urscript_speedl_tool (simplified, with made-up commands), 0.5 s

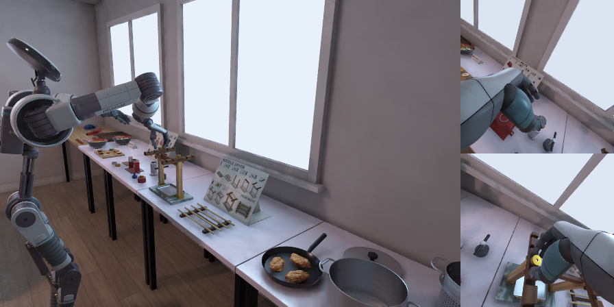R -462 469 1912, 1 100 0, 88 -1 47, 34, tips 21 31 153, 34 85 155, 9 85 155. L -762 347 2153, 81 58 -8, -9 0 -100, 47, tips 21 -24 153, 30 -91 155, 6 -91 154. Base. Camera 1577, 1 26 97, 100 -3 0

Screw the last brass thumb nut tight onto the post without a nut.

right: speedl(in_tool([0.000, 0.000, 0.000, 0.00, 0.00, 0.00]), a=5)
right: rq_move(219)
right: set_thumb([0.000, 0.010, 0.000])
right: set_index([0.000, -0.018, 0.000])
right: set_middle([0.000, -0.016, 0.000])
left: speedl(in_tool([0.000, 0.000, 0.000, 0.00, 0.00, 0.00]), a=5)
left: rq_move(156)
left: set_thumb([0.000, 0.000, 0.000])
left: set_index([0.000, 0.000, 0.000])
left: set_middle([0.000, 0.000, 0.000])
set_base([0.000, 0.000, 0.000])
